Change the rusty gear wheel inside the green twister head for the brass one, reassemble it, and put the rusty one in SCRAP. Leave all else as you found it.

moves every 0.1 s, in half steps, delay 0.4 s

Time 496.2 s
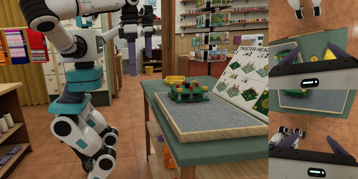C515 R498530421500600500503500400128e435476382 L522526527500600500496500600128e491470594

hold
B500500498
B500500491
B500500482
B500500474
R498500498 L500500498 B500500466
B500500458
B500500450
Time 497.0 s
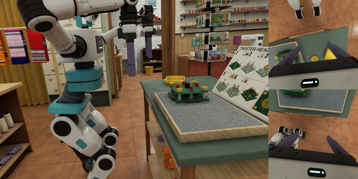C515 R497530420500600500502500400128e433476382 L522526526500600500497500600128e491470593

B500500444
B500500438
L498500498 B500500432
R498500500 B500500427
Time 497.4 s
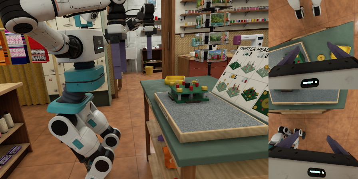C515 R484530410500600500490500401128e420477380 L522526512500600500509500600128e499470585

B500500424
B500500422
B500500420
B500500419
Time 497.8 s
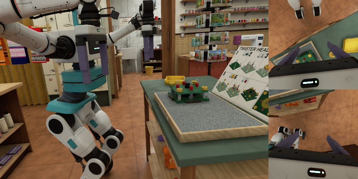C515 R463530398500600500471500404128e394477381 L519526490500600500529500596128e511470567

B500500419
B500500420
B500500421
B500500424
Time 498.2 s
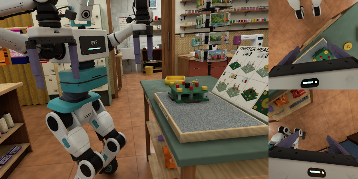C515 R437530390500600500451500413128e363477389 L512526468500600500548500588128e520470542

B500500428
B500500433
B500500439
B500500445
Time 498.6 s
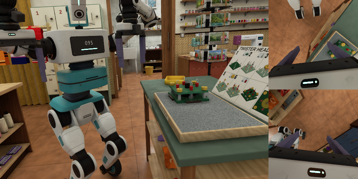C515 R402530388500600500429500429128e334477405 L495526443500600500570500571128e523470515

L502500500 B500500451
B500500459
B500500467
R502500498 B500500475
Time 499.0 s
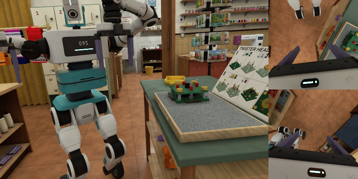C515 R377530392500600500417500445128e313477423 L479526427500600500583500556128e521470492

B500500483
R502500498 L502500502 B500500492
B505500498
B516500500
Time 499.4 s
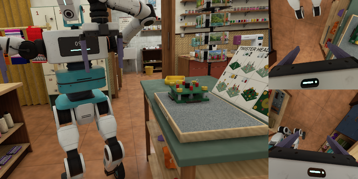C515 R363530397500600500411500455128e302477437 L469526420500600500589500545128e517470478

B529500500
B542500500
B552500500
B558500500
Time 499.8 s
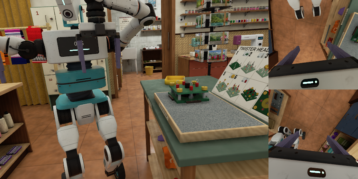C515 R361530397500600500410500457128e300476440 L467526418500600500590500543128e517470474

B560500500
B559500499
L500500500 B555500499
B547500500
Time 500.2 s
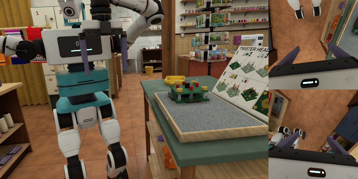C515 R369530380500600500410500457128e307476425 L476526400500600500590500544128e524470459

B536500500
R499498504 B524500500
hold
B501500507
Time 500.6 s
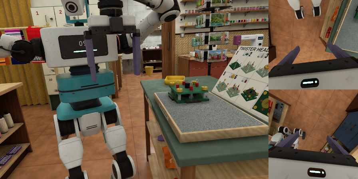C515 R380530356500600500410500457128e319476401 L487526377500600500590500543128e535470435

B499500519
B500500534
R503502496 L504502499 B500500547
R502500498 B500500558
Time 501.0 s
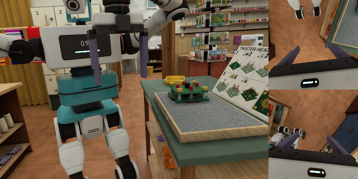C515 R384530348500600500410500457128e324476391 L491526369500600500590500543128e540471425

B500500566
R502500500 B501500571
B501500572
B500500570
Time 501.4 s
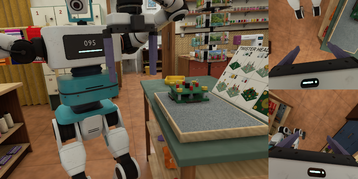C515 R398530344500600500415500447128e331476381 L501526377500600500584500554128e543470435

B500500566
B500500558
B500500548
B500500535
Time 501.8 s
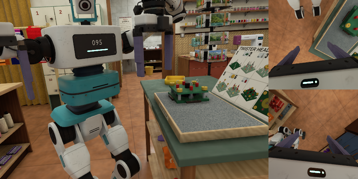C515 R425530339500600500429500430128e351476361 L519526393500600500571500570128e547471459

R498500500 B500500521
hold
R496500499 L498500498
hold
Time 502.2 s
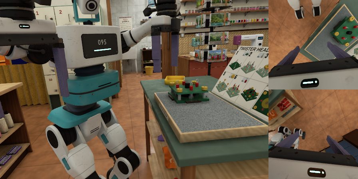C515 R446530339500600500441500419128e371476348 L530526408500600500558500581128e547471479

R500500500
hold
hold
hold
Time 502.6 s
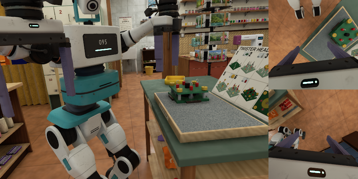C515 R449530339500600500443500418128e375476345 L531526410500600500556500583128e546471483

L508504511500488500460
L518510527500472500460
L533516547500450500460
L545522565500430500500
L552528574500420500500
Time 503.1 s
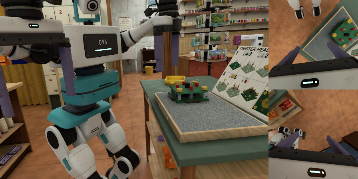C515 R449530339500600500443500418128e375476345 L531526410500600500556500583128e546471483

L553528579502418500460e512504583
L555528579502416500460
L555528579500416500460
L555528579500416500460
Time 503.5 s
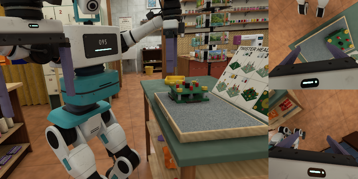C515 R449530339500600500443500418128e375476345 L538529420500600499523500597109e550472493

L553526577500416500465
L552526574502418500500e492512570
L548526570502424500500
L537520554502442500500
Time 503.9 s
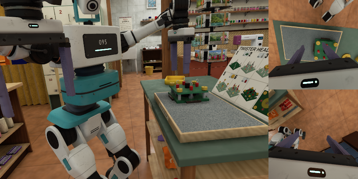C515 R449530339500600500443500418128e375476345 L548535435500600500468500595082e552474512

L523512534500464500500
L512506516500482500500
hold
hold
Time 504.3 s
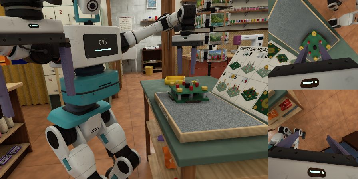C515 R449530339500600500443500418128e375476345 L561542453500600500415500552046e551478528

L500498500
hold
hold
hold
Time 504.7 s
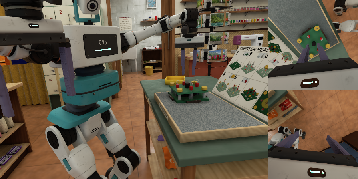C515 R449530339500600500443500418128e375476345 L564543458499600500407500536036e550479532

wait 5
L502506486
L502514470
L503528452500502498500
L504538444
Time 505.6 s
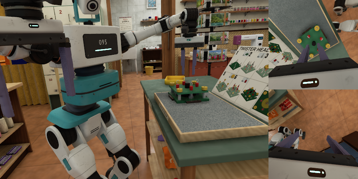C515 R449530339500600500443500418128e375476345 L564543458500600500407500537036e550479532

L503552464
L502558488500500500500
L500546500e504512499
L500530500
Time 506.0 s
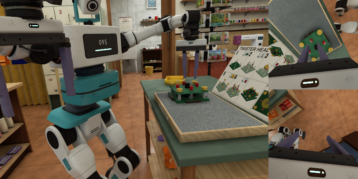C515 R449530339500600500443500418128e375476345 L565546452500600500407500537036e552479526

L500514500
hold
hold
L500500500500500500464
